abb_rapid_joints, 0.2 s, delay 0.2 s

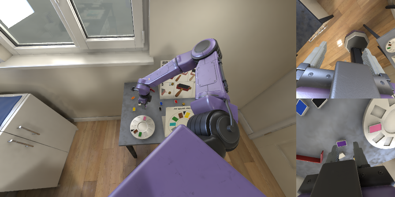R joints 113 55 31 108 77 57 1, 441 -318 60, 0 0 -100, -48 88 1, 39. L joints 170 -4 -13 99 31 -85 10, 468 310 437, 0 0 -100, 0 -100 0, 94. Torso joints 788. Base. Head -42 54. Camera 105 -49 735, 44 -39 -81, -67 -74 0
T_ROB_R: MoveAbsJ [113.0,55.4,31.1,107.9,76.8,56.8,0.9], vmax, fine, tool0;
T_ROB_R: g_MoveTo 39.2;
T_ROB_L: MoveAbsJ [169.7,-4.0,-13.1,99.3,31.1,-84.9,10.3], vmax, fine, tool0;
T_ROB_L: g_MoveTo 94.0;
Set_torso [788.4];
Set_base [0.0,0.0,0.0];
Set_head [-41.9,54.0];

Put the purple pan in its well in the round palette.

T_ROB_R: MoveAbsJ [109.2,54.2,32.0,104.5,77.4,54.1,0.9], vmax, fine, tool0;
Set_head [-41.8,54.0];
